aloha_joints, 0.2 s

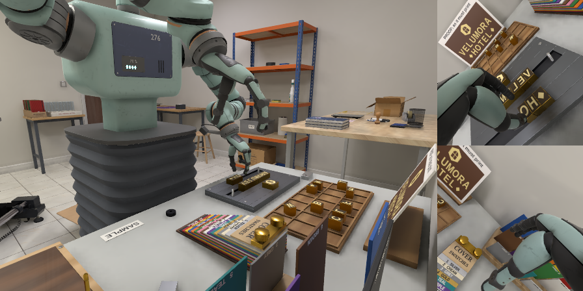R joints 100 52 -97 118 -147 82 -104, 467 -86 250, 0 0 -100, 100 0 0, 81, tips 13 -10 103, 18 89 104, 3 90 105. L joints 3 52 -51 139 24 -94 97, 275 191 54, 0 -1 -100, -100 1 0, 17, tips 13 -18 104, 12 -60 105, 6 -36 58. Torso joints 321. Base. Camera 713 -421 303, -64 74 -22, 76 65 0
[0.059, 0.910, -0.893, 2.428, 0.417, -1.638, 1.695, 0.21, 0.013, -0.018, 0.104, 0.012, -0.060, 0.105, 0.006, -0.036, 0.058, 1.750, 0.900, -1.687, 2.065, -2.568, 1.423, -1.821, 1.00, 0.013, -0.010, 0.103, 0.018, 0.089, 0.104, 0.003, 0.090, 0.105, 0.321, 0.000, 0.000, 0.000]

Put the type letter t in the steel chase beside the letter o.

[0.147, 0.979, -0.816, 2.393, 0.558, -1.603, 1.678, 0.22, 0.013, -0.018, 0.104, 0.012, -0.060, 0.105, 0.006, -0.036, 0.062, 1.751, 0.900, -1.686, 2.063, -2.565, 1.423, -1.823, 1.00, 0.013, -0.010, 0.103, 0.018, 0.089, 0.104, 0.003, 0.090, 0.105, 0.321, 0.000, 0.000, 0.000]
